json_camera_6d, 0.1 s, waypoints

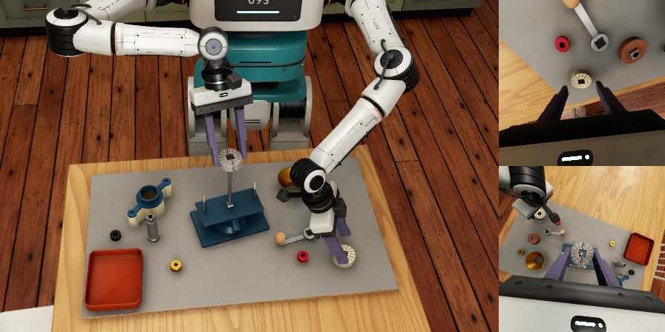R -45 -23 1342, 11 90 41, -94 23 -24, 54. L 227 192 1424, 40 66 64, 17 -74 65, 69. Base. Camera 1254, 3 -66 -75
{"right": {"position": [-0.045, -0.023, 1.342], "rotation": [0.317, 0.360, -0.878, -0.942, 0.231, -0.245], "gripper": 0.054}, "left": {"position": [0.227, 0.192, 1.424], "rotation": [-0.901, 0.149, 0.408, 0.175, -0.736, 0.654], "gripper": 0.069}, "base": [0.000, 0.000, 0.000]}

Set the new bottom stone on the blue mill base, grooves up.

{"right": {"position": [-0.047, -0.024, 1.338], "rotation": [0.314, 0.359, -0.879, -0.943, 0.225, -0.244], "gripper": 0.044}, "left": {"position": [0.227, 0.193, 1.425], "rotation": [-0.902, 0.152, 0.404, 0.170, -0.735, 0.656], "gripper": 0.069}, "base": [0.000, 0.000, 0.001]}
